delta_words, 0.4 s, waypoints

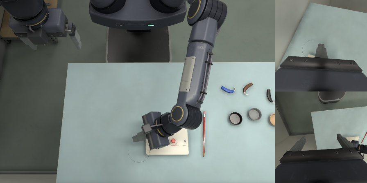R -226 512 286, 0 100 0, 100 0 0, 110. L -11 765 56, -63 74 -22, -23 9 97, 0. Camera 842, -1 96 29, 100 1 0

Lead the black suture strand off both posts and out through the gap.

R right 0 tipaway 0 L right 9 down 5 near 51 tipnear 4 ccw 18 tipleft 2
